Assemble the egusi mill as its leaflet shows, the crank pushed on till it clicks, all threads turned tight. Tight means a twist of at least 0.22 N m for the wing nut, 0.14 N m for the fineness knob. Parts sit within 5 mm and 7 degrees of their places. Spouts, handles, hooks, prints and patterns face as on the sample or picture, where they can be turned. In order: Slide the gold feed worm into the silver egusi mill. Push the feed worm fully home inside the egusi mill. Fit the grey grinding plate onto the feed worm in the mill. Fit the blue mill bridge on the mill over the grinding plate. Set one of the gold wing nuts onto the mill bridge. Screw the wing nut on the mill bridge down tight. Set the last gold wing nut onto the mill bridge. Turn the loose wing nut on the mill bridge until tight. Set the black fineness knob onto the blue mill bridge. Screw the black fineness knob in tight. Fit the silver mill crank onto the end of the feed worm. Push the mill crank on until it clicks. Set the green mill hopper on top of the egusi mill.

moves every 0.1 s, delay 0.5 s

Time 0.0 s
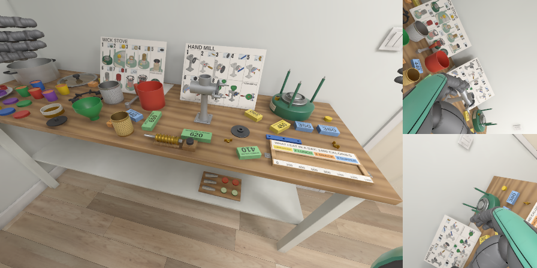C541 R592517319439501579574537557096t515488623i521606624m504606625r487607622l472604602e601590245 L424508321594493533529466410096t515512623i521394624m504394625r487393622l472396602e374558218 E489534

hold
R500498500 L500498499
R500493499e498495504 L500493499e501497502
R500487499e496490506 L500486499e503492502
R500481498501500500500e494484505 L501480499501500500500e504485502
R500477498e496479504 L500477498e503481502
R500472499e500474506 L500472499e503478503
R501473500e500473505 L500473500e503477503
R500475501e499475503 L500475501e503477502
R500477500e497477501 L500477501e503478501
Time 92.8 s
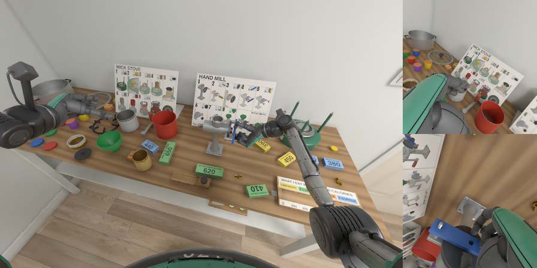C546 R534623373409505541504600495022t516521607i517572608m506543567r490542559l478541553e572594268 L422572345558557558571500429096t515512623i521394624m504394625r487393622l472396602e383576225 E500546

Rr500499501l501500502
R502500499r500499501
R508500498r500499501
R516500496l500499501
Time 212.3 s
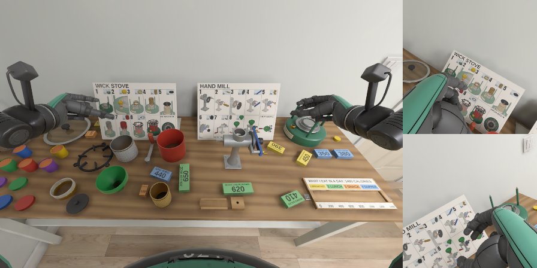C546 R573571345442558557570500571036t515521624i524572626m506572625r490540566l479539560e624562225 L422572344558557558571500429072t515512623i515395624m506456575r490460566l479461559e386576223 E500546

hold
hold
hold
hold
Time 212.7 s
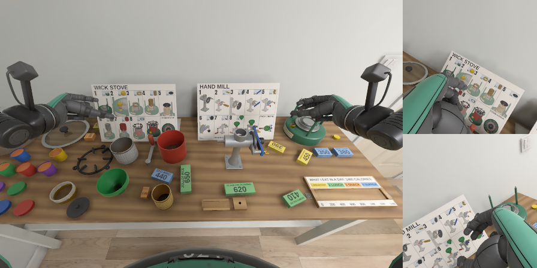C546 R573572345442557558570500571036t515521624i524572626m506572625r490540566l479539560e620562225 L422572345558558558571500429072t515512623i515395624m506456575r490460566l479461559e382576225 E500546

hold
hold
hold
Li500502501
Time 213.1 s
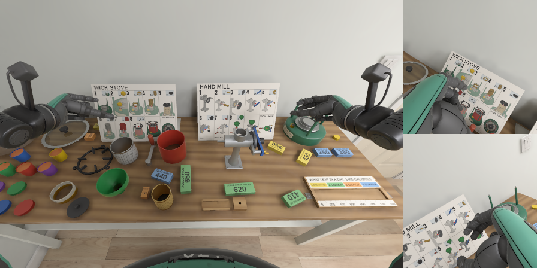C546 R573572345442557557570500571036t515521624i524572626m506572625r490540566l479539560e621562224 L422572344558557558571500429072t515512623i515395624m506456575r490460566l479461559e383576225 E500546

L500503501501503502500t500494502i500512502
L501505500502506505500t500489501i500517501
L502509500503509508500t500489501
L503510501504512509500t500489500i500510500
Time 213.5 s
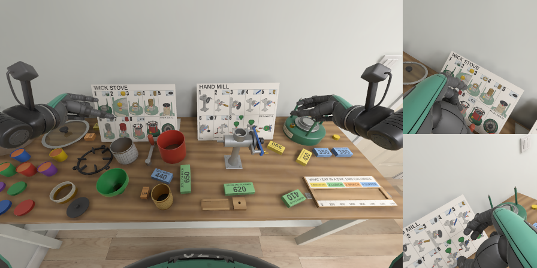C546 R573572345442557558570500571036t515521624i524572626m506572625r490540566l479539560e620562225 L422572345558558558571500429072t515512623i515395624m506456575r490460566l479461559e382576225 E500546

L503513502504514510500t500489500i500511500
L502513502505515511500t500488500i500512500
L502514501505515512500t500489500i500505500
L503513501505515512500t500490500i500504500
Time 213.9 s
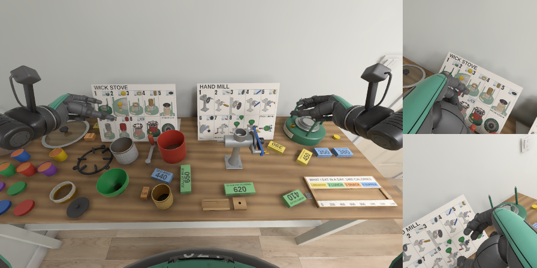C546 R573572345442557557570500571036t515521624i524572626m506572625r490540566l479539560e621562225 L422573345558559556567504426057t515504625i515409625m506456575r490460566l479461559e382576224 E500546

L504514501505515511500t500496500i500507500m500500499r500500499
L504514501505515511500t501480496i502525494m500500497r500500497l500500498
L504514501504515511500t500499500i499500500m500501500r500500499l500500501
L504513501504515512500t500501500i500493501m500500501r500500501l500500501e486460514
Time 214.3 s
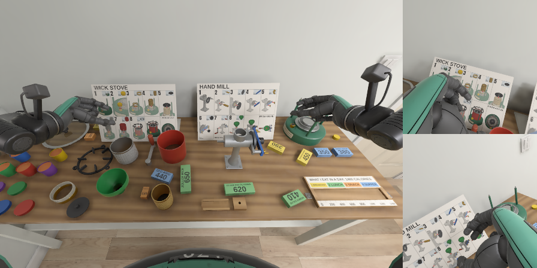C546 R573572345442557557570500571036t515521624i524572626m506572625r490540566l479539560e621562225 L424579345559564548550518415037t515491625i515422625m506456575r490460566l479461559e380571222 E500546

L503514501505515512500e488457518
L504514501505515511500
L504513501505514511500
L504512502504513511500
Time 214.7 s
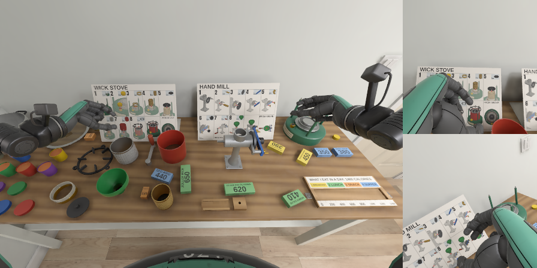C546 R573572345442557557570500571036t515521624i524572626m506572625r490540566l479539560e621562225 L425584345558571541527530409015t516476623i516438623m506456573r490460565l479461558e375562223 E500546

L503512501504512510500
L502510501504512509500
L502510500504512509500
L503511501504513510500e505532502
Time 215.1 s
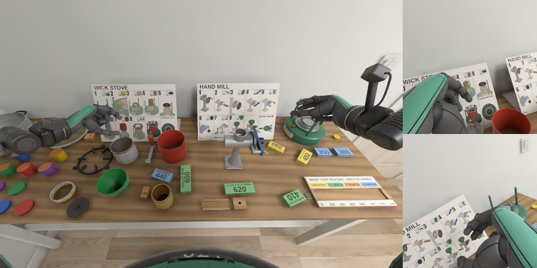C546 R573572345442557557570500571036t515521624i524572626m506572625r490540566l479539560e621562225 L426590345554577534506537407026t515482624i516425625m506456574r490460566l479461560e370546229 E500546

L505513500504514511500
L505514501505515512500
L504514501505515512500
L505514501505515512500
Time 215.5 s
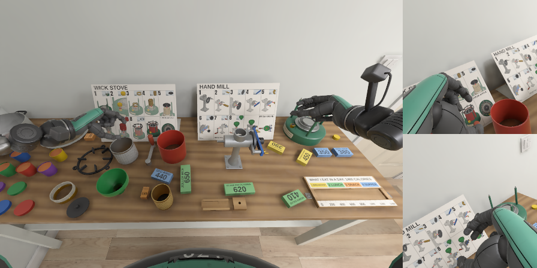C546 R573572345442557557570500571036t515521624i524572626m506572625r490540566l479539560e621562225 L427595345548583529482542411026t515482624i516425625m506456574r490460566l479461560e370541235 E500546

L505513501505515511500
L504514500505515511500
L504514500505515512500
L504514500505515512500
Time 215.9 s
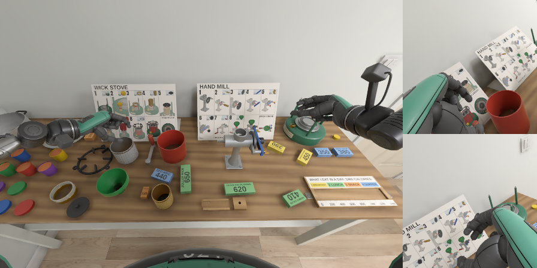C546 R573572345442557557570500571036t515521624i524572626m506572625r490540566l479539560e621562225 L428600346541588526459543420026t515482624i516425625m506456574r490460566l479461560e372553236 E500546

L504513501504515512500
L504514500504514511500
L504514500505515511500
L504515500505515512500
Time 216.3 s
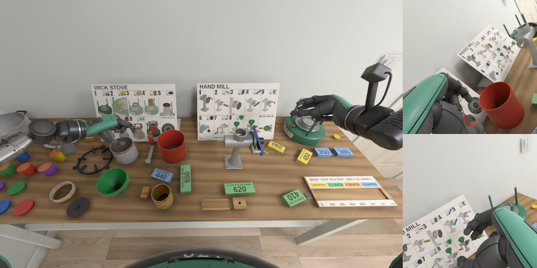C546 R573572345442557557570500571036t515521624i524572626m506572625r490540566l479539560e621562225 L430606346532592524437540434026t515482624i516425625m506456574r490460566l479461560e375562239 E500546

L504513501505515512500
L504514500505514512500
L505514500504514511500
L505515500504515511500
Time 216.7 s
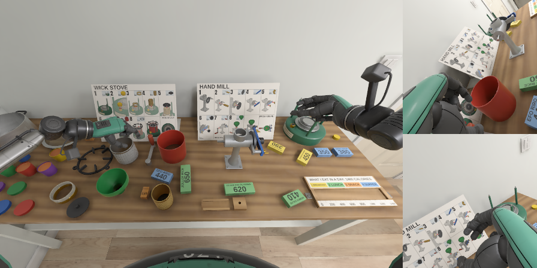C546 R573572345442557557570500571036t515521624i524572626m506572625r490540566l479539560e621562225 L431611346523594524421533449026t515482624i516425625m506456574r490460566l479461560e378567244 E500546

L504517500505515512500
L504522499505515512500
L504527499504514511500
L503534500503510508500
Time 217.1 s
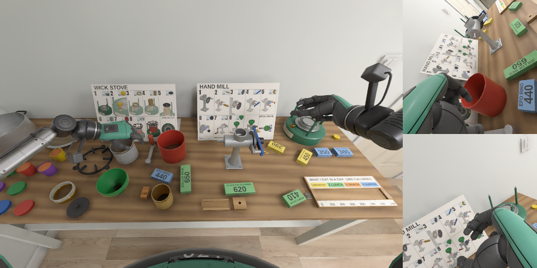C546 R573572345442557557570500571036t515521624i524572626m506572625r490540566l479539560e621562225 L432618346512595528406520471026t515482624i516425625m506456574r490460566l479461560e381570248 E500546

L501538500502505504500
L501533500501502502500
L500522500
L500510500
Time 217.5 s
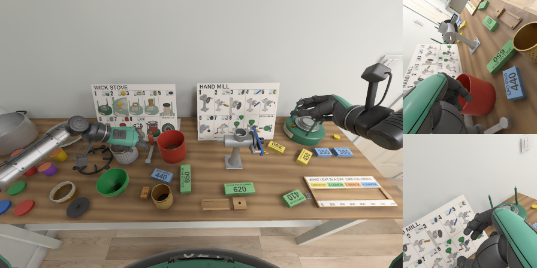C546 R573572345442557557570500571036t515521624i524572626m506572625r490540566l479539560e621562225 L434624346504595532401507489026t515482624i516425625m506456574r490460566l479461560e384572252 E500546

L500504499
hold
hold
L500500501
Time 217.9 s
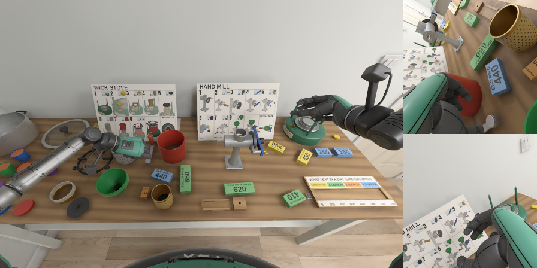C546 R573572345442557557570500571036t515521624i524572626m506572625r490540566l479539560e621562225 L435639346500594534400500500026t515482624i516425625m506456574r490460566l479461560e388577254 E500546

L499506503
L499513507
L498523511500499499500
L498529515
L499530514
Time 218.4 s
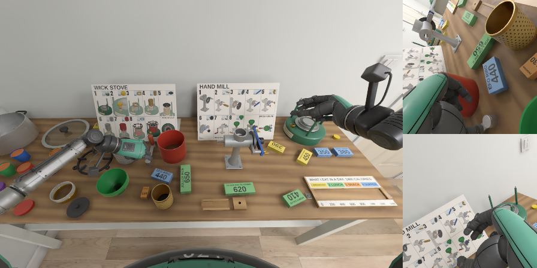C546 R573572345442557557570500571036t515521624i524572626m506572625r490540566l479539560e621562225 L434641346500594534400500500026t515482624i516425625m506456574r490460566l479461560e389578254 E500546

L500525512
L500518508
L500513505
hold
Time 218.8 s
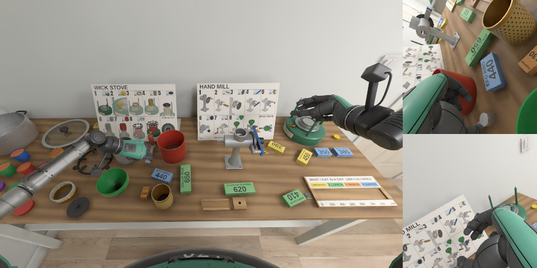C546 R573572345442557557570500571036t515521624i524572626m506572625r490540566l479539560e621562225 L434645348500594534400500500026t515482624i516425625m506456574r490460566l479461560e392581257 E500546

L499502501
hold
hold
hold
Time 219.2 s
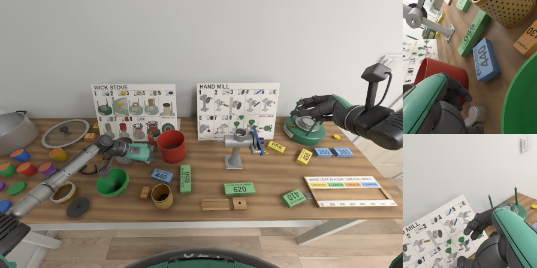C546 R573572345442557557570500571036t515521624i524572626m506572625r490540566l479539560e621562225 L434656353500594534400501499026t515482624i516425625m506456574r490460566l479461560e399584262 E500546

L500500499t500497500i500502500
L500500499499500501500t500491499i500508499m500500498r500500498l500500498
Lt500495500i500505500m500501500r499500500l501500500
L500500500t500496500i500504500m500500501r499500500
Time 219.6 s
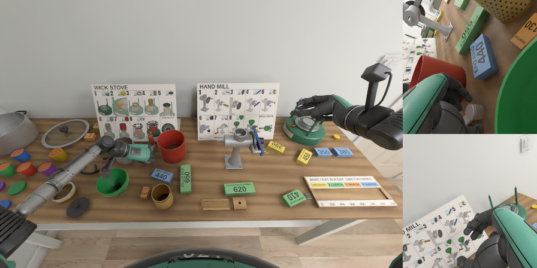C546 R573572345442557557570500571036t515521624i524572626m506572625r490540566l479539560e621562225 L434658354500594534400501499026t515482624i516425625m506456574r490460566l479461560e401585263 E500546

Lt500498501i500503501m500500501r500500501l500500501
Li500504500
Lt500497500i500505500
Lt500495500i500506500
Lt500495500i500505500
Lt500498499i500503499
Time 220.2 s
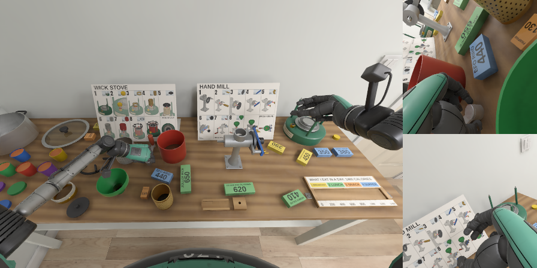C546 R573572345442557557570500571036t515521624i524572626m506572625r490540566l479539560e621562225 L433658354499594534400500499017t515476624i516430625m506457574r490460566l479461559e401585263 E500546

Lt500491497i501510496m500500498r500500498l501500498
Lt501483495i502517494m500500497r500500497
Lt502478493i503520493m500500497l501500497
Lm500500497r500500497
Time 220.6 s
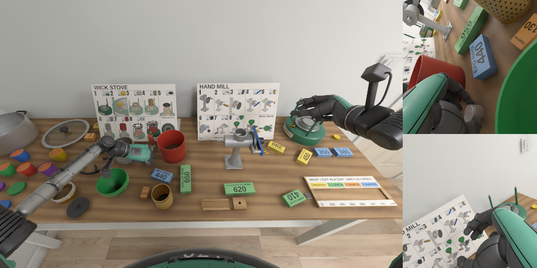C546 R573572345442557557570500571036t515521624i524572626m506572625r490540566l479539560e621562225 L434658354499594534400500499013t515473624i516434626m506457574r490460566l478461560e401585263 E500546

Lm500500497r500500497l501500497
Li504520493m500500497r500500497
Lm500500497r500500497l500500498
Lm500500497r500500497l500500498
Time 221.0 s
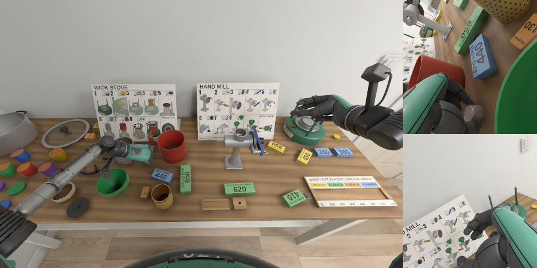C546 R573572345442557557570500571036t515521624i524572626m506572625r490540566l479539560e621562225 L434658354499594534400500499010t515472624i515437625m506456572r490460564l479461558e401585263 E500546

hold
L500495500m500500497r500499498l500499498
L500488502
L499476504501500500500e489490500
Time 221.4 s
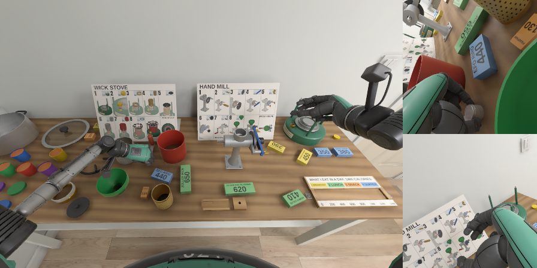C546 R573572345442557557570500571036t515521624i524572626m506572625r490540566l479539560e621562225 L434658354499594534400500499009t516471624i517437625m506456569r490460561l479461555e401585263 E500546

L499464507m500499498r499499499l500499499
L499453510
L500448513
L499445515500499499500r500499499l500499499
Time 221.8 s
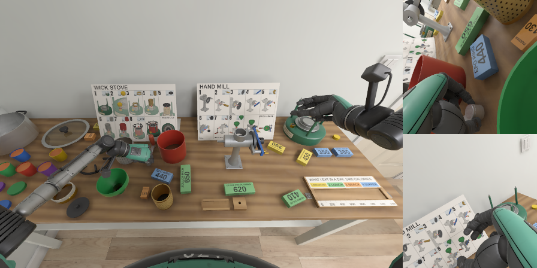C546 R573572345442557557570500571036t515521624i524572626m506572625r490540566l479539560e621562225 L434657354499594534400500499009t516471624i518437625m506456565r490460558l479460553e400585263 E500546

L500445516500498499500
L500445516499496498500
L502444515497493496500t504479493r500499499
L502443514496490494500
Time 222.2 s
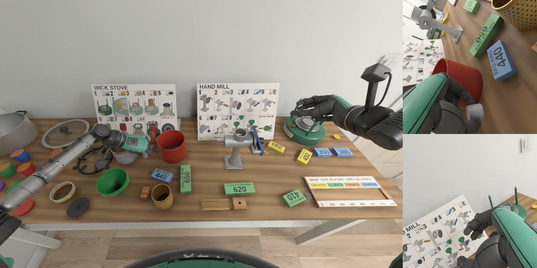C546 R573572345442557557570500571036t515521624i524572626m506572625r490540566l479539560e621562225 L433643357499594534400500499010t515471624i518437625m506455563r490459557l478459552e396580263 E500546

L503443512495487493500
L503445510494485492500
L503447509494484492500e496484508
L503449508494484491500e496484508
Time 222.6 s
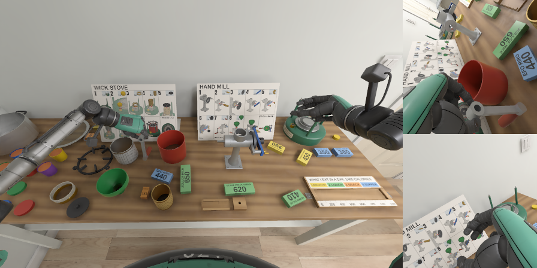C546 R573572345442557557570500571036t515521624i524572626m506572625r490540566l479539560e621562225 L433621363500594533400501495010t515471624i518437625m506455563r490458556l478458551e394574267 E500546

L503450507494484491500
L504455506493484490500
L506462505493484490500
L509472502494485489500
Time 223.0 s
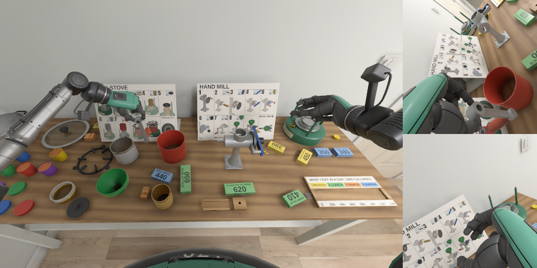C546 R573572345442557557570500571036t515521624i524572626m506572625r490540566l479539560e621562225 L434599368503596527403510476010t516471624i518437626m506455563r490457556l478458551e393569272 E500546

L510480499495485488500
L511490496495486487500
L513497493495487486500
L515504491495487485500
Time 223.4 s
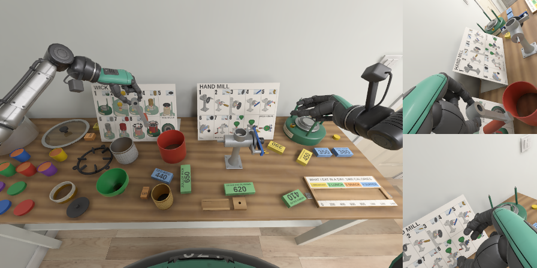C546 R573572345442557557570500571036t515521624i524572626m506572625r490540566l479539560e621562225 L436580371510598519413518454010t516471624i518437626m506455563r490457556l478458551e392563275 E500546

L516509490495488485500t504480493i501521492
L516512490495488484500
L516513490496488484500
L516513490496488485500
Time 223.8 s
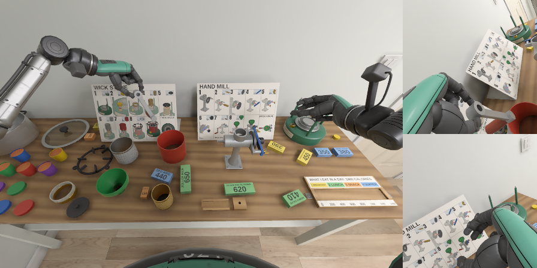C546 R573572345442557557570500571036t515521624i524572626m506572625r490540566l479539560e621562225 L441574370523596515428527436010t516471624i518437626m506455563r490457556l478458551e391562274 E500546

L517513489496488485500
L518513489496488484500
L518513489496488484500e497510480
L518514489495488485500t500480494
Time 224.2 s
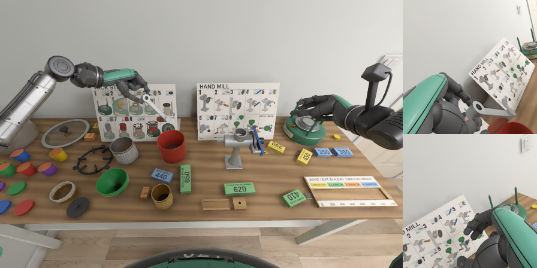C546 R573572345442557557570500571036t515521624i524572626m506572625r490540566l479539560e621562225 L448577366540590514447536423010t518471624i515437625m506455563r490457556l478458551e389568268 E500546

L519516488494488485500
L524521488493489486500
L530526488492489488500
L537531490489490492500
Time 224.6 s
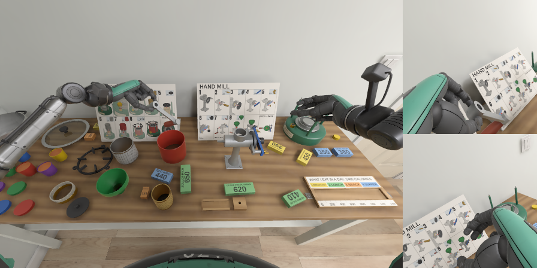C546 R573572345442557557570500571036t515521624i524572626m506572625r490540566l479539560e621562225 L455582362556581518469540414010t519471624i515437625m506455563r490457556l478458551e388573259 E500546

L540535492487492496500
L541537495487495501500
L541538497487498504500
L541537498487499507500t500480493
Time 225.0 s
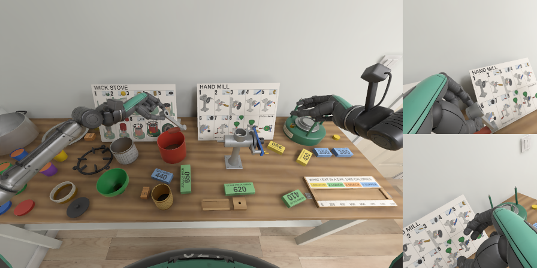C546 R573572345442557557570500571036t515521624i524572626m506572625r490540566l479539560e621562225 L464589358567571521491536407010t518471624i515437625m506455563r490457556l478458551e388578253 E500546

L542537498487499509500
L541532499488499512500
L539525500491499515500
L533515501495499517500
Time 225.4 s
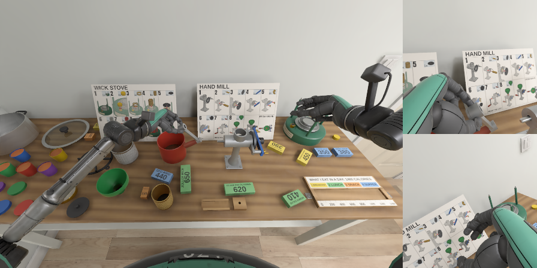C546 R573572345442557557570500571036t515521624i524572626m506572625r490540566l479539560e621562225 L480604355568572516501520402010t517471624i515437625m506455563r490457556l478458551e400590252 E500546

L526508502498499518500
L517502502500500515500
L512500501500500511500
L506500500500500506500
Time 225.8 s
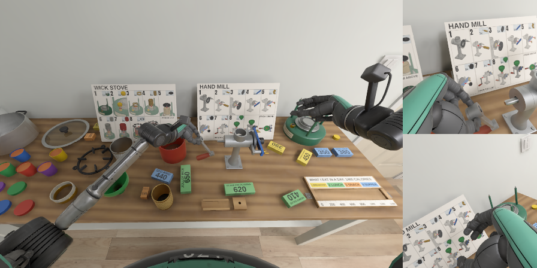C546 R573572345442557557570500571036t515521624i524572626m506572625r490540566l479539560e621562225 L496618354558582503501503400010t516471624i515437625m506455563r490457556l478458551e415595260 E500546

L503499500500500503500
hold
L500499500
hold
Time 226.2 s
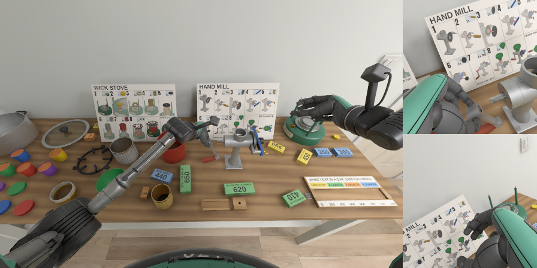C546 R573572345442557557570500571036t515521624i524572626m506572625r490540566l479539560e621562225 L505622354538592501501501400010t515471624i515437625m506455563r490457556l478458551e427595268 E500546

hold
hold
L503500501501500500500
L506501502
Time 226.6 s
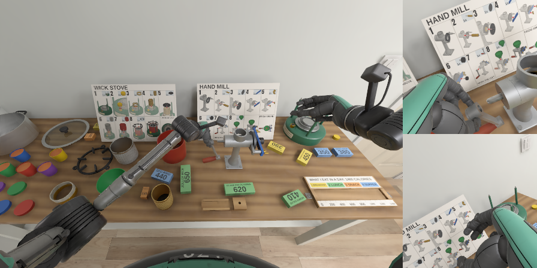C546 R573572345442557557570500571036t515521624i524572626m506572625r490540566l479539560e621562225 L506622354534594501501501400010t515471624i515437625m506455563r490457556l478458551e430594270 E500546

L508501503502501500500
L506500503502501500500
L504499502
hold
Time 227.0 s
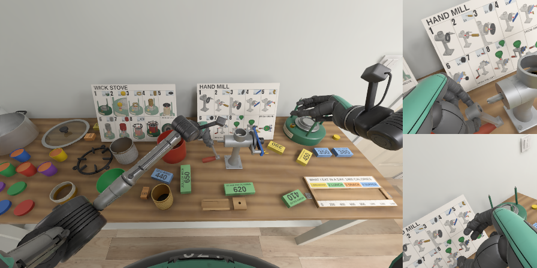C546 R573572345442557557570500571036t515521624i524572626m506572625r490540566l479539560e621562225 L506622354534594501501501400010t515471624i515437625m506455563r490457556l478458551e430594270 E500546

hold
hold
hold
hold
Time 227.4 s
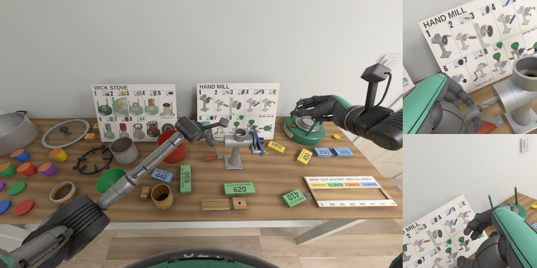C546 R573572345442557557570500571036t515521624i524572626m506572625r490540566l479539560e621562225 L509623356534594503500503400010t515471624i515437625m506455563r490457556l478458551e431594271 E500546

L502500500501501500500
L505500500
L506500500
L506498500
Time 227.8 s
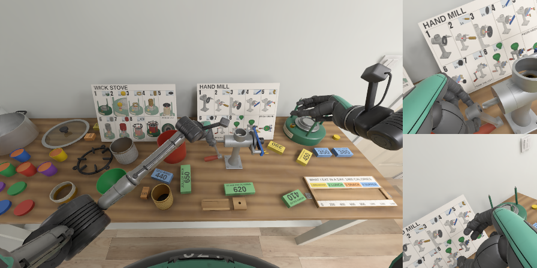C546 R573572345442557557570500571036t515521624i524572626m506572625r490540566l479539560e621562225 L509623356534594503500503400010t515471624i515437625m506455563r490457556l478458551e432594271 E500546

L505497500e500497504
L506496499e498495507
L505496499e497494507
L505496500e498495507
